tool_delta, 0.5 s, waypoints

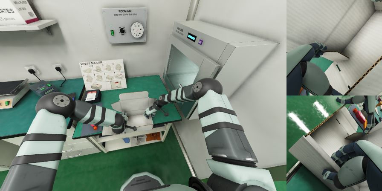R 52 647 399, 6 100 1, -99 6 -12, 14, tips 14 28 102, 18 54 103, 3 55 103, -10 66 102. L -131 644 346, -1 100 8, 11 8 -99, 81, tips 13 31 89, 17 -110 90, 0 -111 91, -11 -111 88. Base. Camera 1492, 0 71 70, 100 0 0

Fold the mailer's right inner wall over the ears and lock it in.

R499503519499500499486t502527489i499487496m500491499r500487500 L500503506496500500500t500500500i500501500m506509505r500500500 B500500500
